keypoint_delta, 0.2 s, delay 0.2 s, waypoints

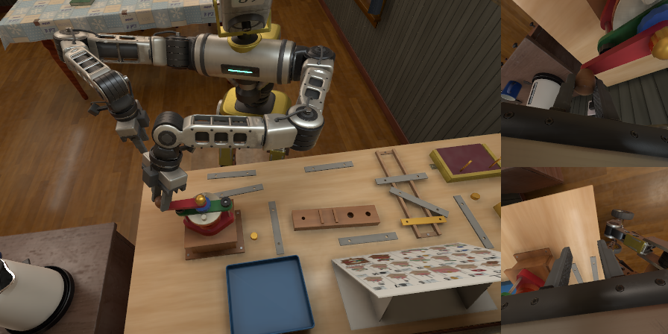R -348 604 520, 0 100 0, -14 0 99, 39. L -250 586 313, -32 90 -31, 70 0 -71, 28. Base. Camera 827, -4 82 57, 100 4 0

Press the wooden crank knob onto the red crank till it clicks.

R499500499501501500501501500 L500503498483503523522503483 B500500500
